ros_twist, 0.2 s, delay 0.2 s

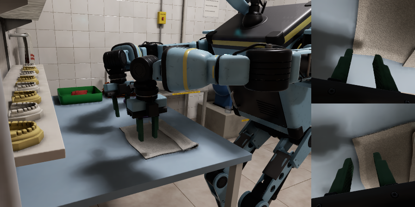R 588 -170 830, -7 22 -97, -100 0 7, 36. L 590 59 829, -5 0 -100, -100 0 5, 36. Base. Camera 885 659 1129, -45 -85 -28, -89 46 3

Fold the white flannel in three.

right_twist: {linear: {x: 0.014, y: 0.005, z: -0.065}, angular: {x: -0.22, y: 0.03, z: 0.01}}
right_gripper: {position: 0.036}
left_twist: {linear: {x: 0.021, y: 0.002, z: -0.064}, angular: {x: 0.01, y: 0.02, z: 0.00}}
left_gripper: {position: 0.036}
cmd_vel: {linear: {x: 0.000, y: 0.000}, angular: {z: 0.00}}
